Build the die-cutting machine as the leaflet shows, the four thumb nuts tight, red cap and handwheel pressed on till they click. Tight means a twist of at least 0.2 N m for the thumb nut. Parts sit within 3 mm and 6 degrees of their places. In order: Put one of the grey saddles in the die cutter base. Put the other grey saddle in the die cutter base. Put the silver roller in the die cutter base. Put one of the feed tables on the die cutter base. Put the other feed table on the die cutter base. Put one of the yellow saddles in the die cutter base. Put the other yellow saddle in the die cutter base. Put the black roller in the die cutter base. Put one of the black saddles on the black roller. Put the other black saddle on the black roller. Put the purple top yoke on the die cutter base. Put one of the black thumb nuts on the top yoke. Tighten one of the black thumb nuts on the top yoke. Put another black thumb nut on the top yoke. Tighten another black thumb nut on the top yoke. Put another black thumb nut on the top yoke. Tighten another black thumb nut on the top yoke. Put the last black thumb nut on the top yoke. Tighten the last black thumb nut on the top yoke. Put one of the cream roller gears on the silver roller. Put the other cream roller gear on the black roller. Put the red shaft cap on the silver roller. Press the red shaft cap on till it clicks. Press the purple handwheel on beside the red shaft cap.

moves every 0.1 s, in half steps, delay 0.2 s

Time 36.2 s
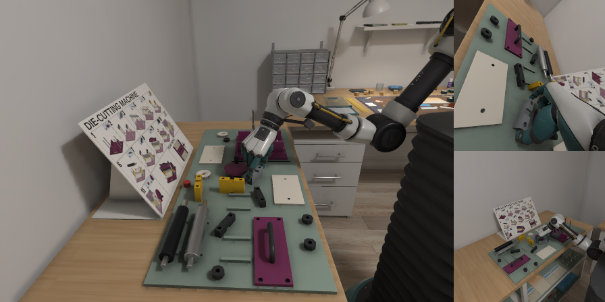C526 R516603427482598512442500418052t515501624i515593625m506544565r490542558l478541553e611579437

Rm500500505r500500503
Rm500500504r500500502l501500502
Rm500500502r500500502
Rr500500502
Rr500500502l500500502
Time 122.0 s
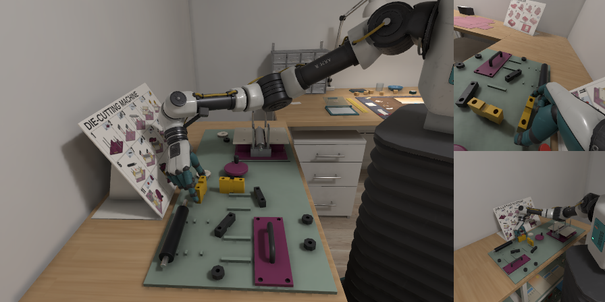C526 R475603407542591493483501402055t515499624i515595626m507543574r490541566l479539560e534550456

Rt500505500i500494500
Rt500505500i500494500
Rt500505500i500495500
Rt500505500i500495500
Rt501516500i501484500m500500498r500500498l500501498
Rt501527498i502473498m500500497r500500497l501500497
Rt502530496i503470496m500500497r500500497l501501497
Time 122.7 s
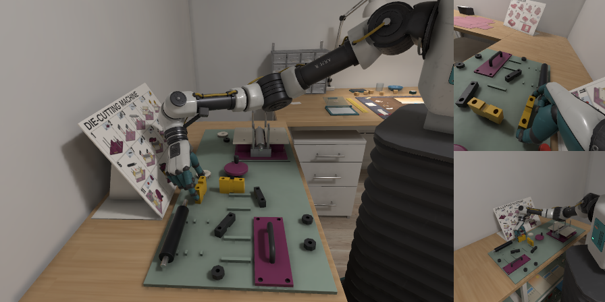C526 R475603407542591493483501402043t515507624i515587625m507543573r490541566l478539559e534550456

R503490500t502531495i503470495m500500497r500500497l501501497
R504482498500502500500m500500497r500500497
R499468494499506502500m500500497r500500497l500500498
R494454488499514502500m500500497r500500497l500500498
R489446478500524500500
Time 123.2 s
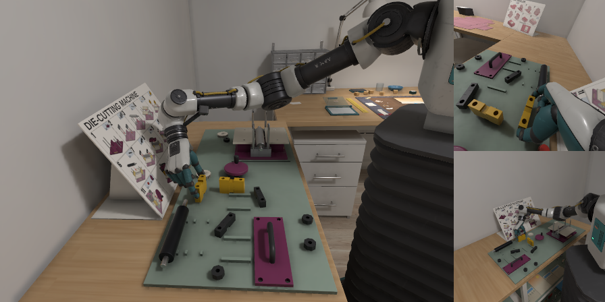C526 R475600407541591492481500402042t515508624i516586625m507544568r490541561l479540555e534549458

R487444469500532500500m500500497r500501497l500501498
R483444463500536500500
R482444462500536500500
R480444461500538500500m500501498r500501499l500501499
R480444461500540500500
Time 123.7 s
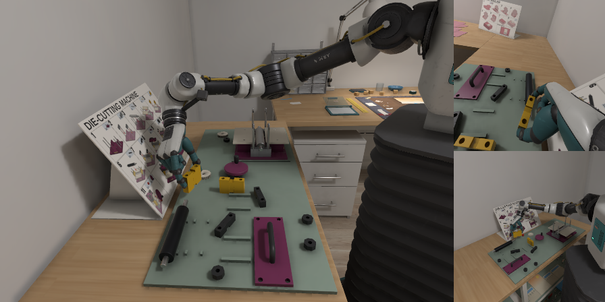C526 R470586399538591482455501411042t515508624i516586625m507544565r490541557l478541552e534543465

R480446464500538500500
R482446462500538500500
R482446462499538502500
R483446461499538502500
R482448462500538500500
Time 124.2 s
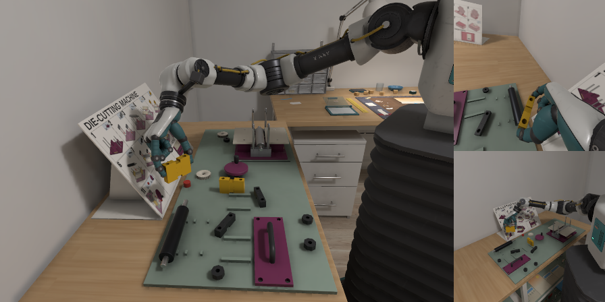C526 R464572388529591470427501432042t515508624i516586625m507545563r490542557l478542551e533541465

R483452463500534500500
R487460472500528500500
R492472481500518500500
R498482490500510500500t503530496r500501499
hold
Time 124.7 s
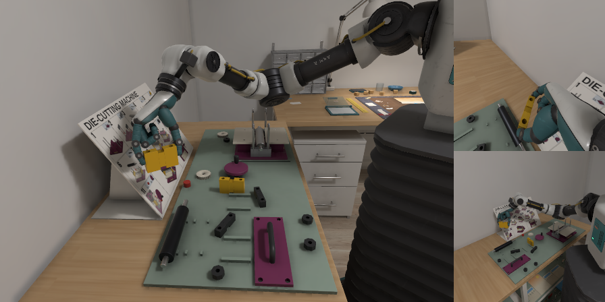C526 R460562380520591463411501454042t515508624i516586625m507545563r490542557l478542551e532548456

hold
hold
B498501497
B493505487
B485511472
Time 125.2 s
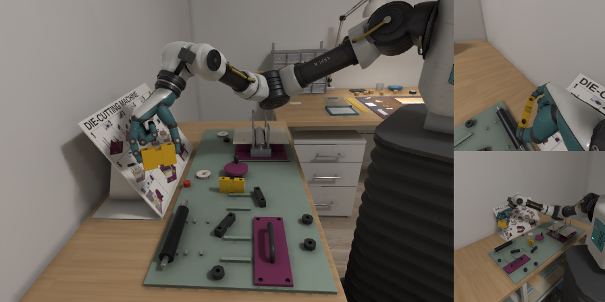C526 R459561380519591462410501456043t515507625i516586625m507545563r490543556l478542551e532548455

B477517458
B470522446
B465527436
B462529430
B461530427
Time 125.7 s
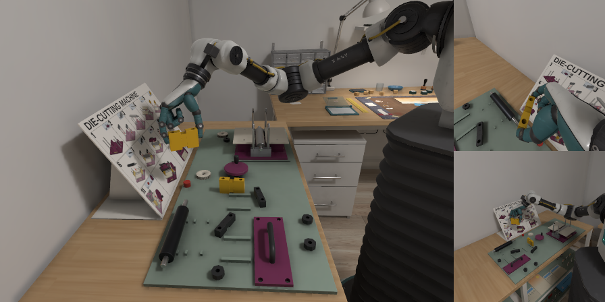C526 R475561411512591460404500471043t515507625i516586625m507545563r490543556l478542551e559548474

B462530427
B463529430
B466526437
B471521447
B478516459
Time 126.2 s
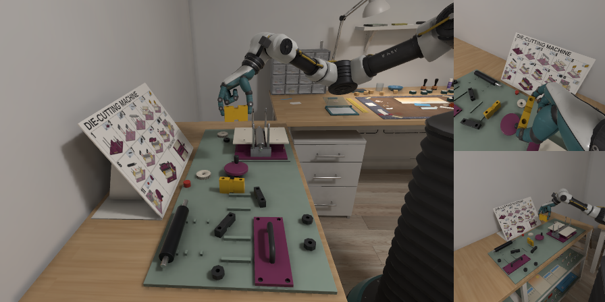C526 R510561453502591458400500497043t515507625i516586625m507545563r490543556l478542551e606548491

B486511473
B494505488
hold
hold
hold
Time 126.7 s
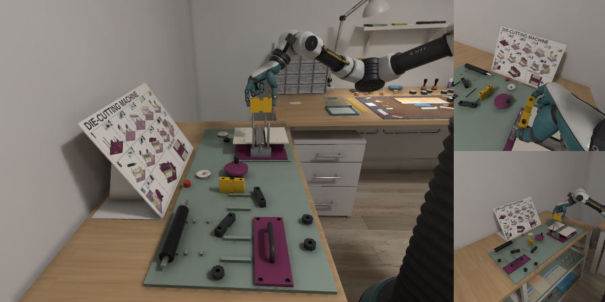C526 R523561465498591458400500506043t515507625i516586625m507545563r490543556l478542551e623549494

hold
hold
hold
hold
R500502500500502500500
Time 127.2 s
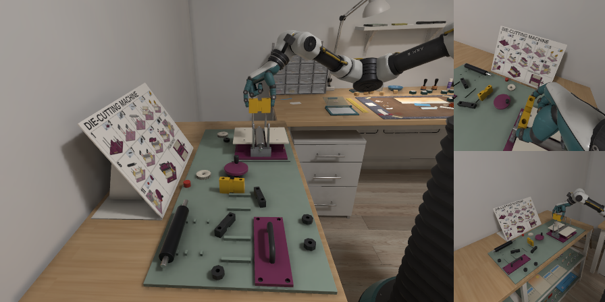C526 R523561465498591458400501506043t515507625i516586625m507545563r490543556l478542551e623548495

R501510498
R504520498500502500500t503531496i501471496
R504524498
R503518497
R501510498
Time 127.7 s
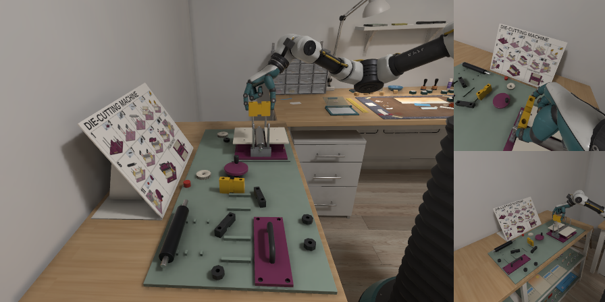C526 R523566465498591458400501507043t516507625i514586625m507545563r490543556l478542551e624550495

R503504500
hold
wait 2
Rt500530495i504470496
hold
hold
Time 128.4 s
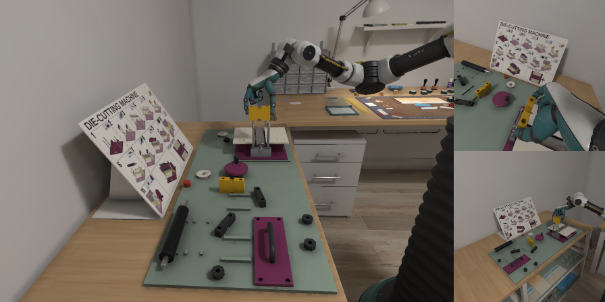C526 R523568465498591458400501507043t517508625i513586625m507545563r490543556l478542551e625551494

hold
hold
R505496491500498500500
R505498484
R506500479499496502500
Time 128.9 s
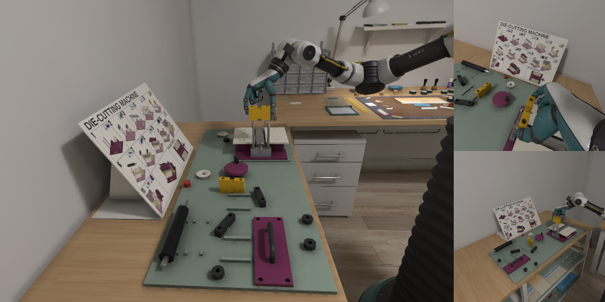C526 R523568465498591458400501507042t515508624i515586625m507545563r490543556l478542551e625551494

R505500481
R506500487
hold
R503500497
R501502498
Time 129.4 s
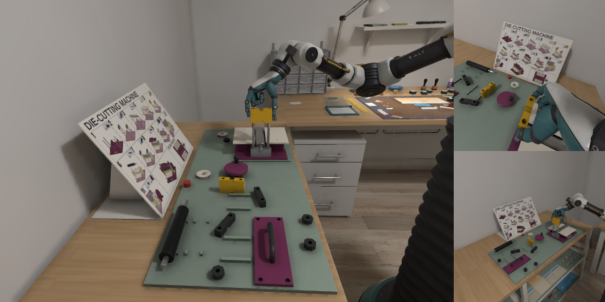C526 R524568461498590457400500505042t515508624i515586625m507545563r490543556l478542551e625553493

R501504498
R503506500
R503504500
R501502498
hold
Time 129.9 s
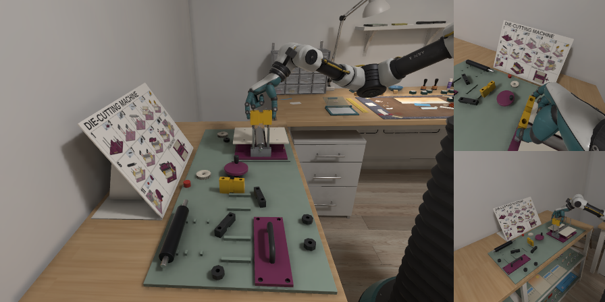C526 R524571461498590457400500505043t515508624i515586625m507545563r490543556l478542551e625553493

hold
R504496498
hold
hold
R501504498
R501514498
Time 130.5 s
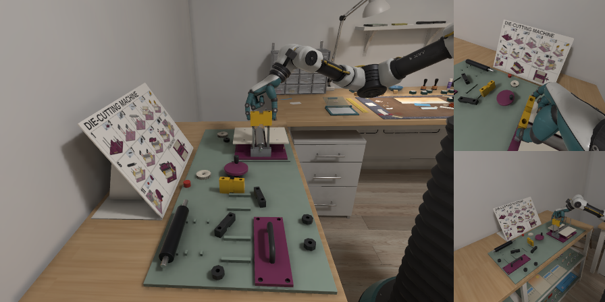C526 R524571461498590457400500505043t515508624i515586625m507545563r490543556l478542551e625554493

R501530498
R503542497
R503548497
R503548500
R503546500
